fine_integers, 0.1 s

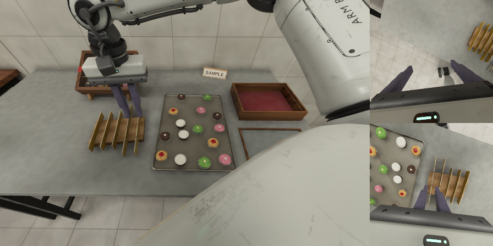R 488 -89 89, 0 0 -100, 45 90 0, 24. L 484 290 202, 0 0 -100, 0 -100 0, 128. Head -33 49. Camera 135 -43 411, 55 -36 -76, -55 -84 0
48843,-8865,8871,7195,30566,-17,2403,48378,28964,20205,31408,7,-1,12800,-5825,8579

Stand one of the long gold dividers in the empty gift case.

48843,-8866,8571,7189,30560,-12,2403,48391,28941,20200,31410,26,-2,12800,-5823,8580
